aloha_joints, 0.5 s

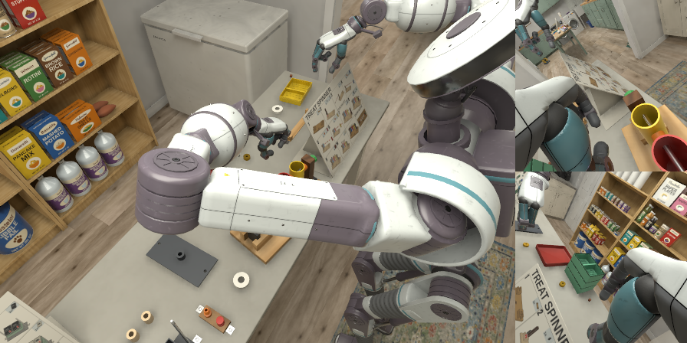R joints 90 99 -68 124 108 -43 -18, 532 -413 1156, 15 14 -98, 77 60 21, 26, tips 21 26 153, 22 90 155, 9 54 93. L joints 132 36 -124 117 -48 33 130, 525 -27 1058, -2 -4 -100, 19 98 -4, 14, tips 24 -34 133, 26 -83 135, 8 -55 93. Torso joints 509. Base. Camera 100 672 1907, 38 -53 -76, -85 -53 -6
[2.309, 0.623, -2.163, 2.049, -0.842, 0.573, 2.276, 0.12, 0.024, -0.034, 0.133, 0.026, -0.083, 0.135, 0.008, -0.055, 0.093, 1.562, 1.734, -1.194, 2.172, 1.893, -0.751, -0.319, 0.22, 0.021, 0.026, 0.153, 0.022, 0.090, 0.155, 0.009, 0.054, 0.093, 0.509, 0.000, 0.000, 0.000]

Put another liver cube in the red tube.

[2.308, 0.627, -2.162, 2.050, -0.842, 0.574, 2.274, 0.12, 0.024, -0.034, 0.133, 0.026, -0.083, 0.135, 0.008, -0.055, 0.093, 1.563, 1.733, -1.192, 2.175, 1.889, -0.752, -0.313, 0.22, 0.020, 0.025, 0.153, 0.022, 0.090, 0.155, 0.009, 0.054, 0.092, 0.509, 0.020, -0.068, -0.001]
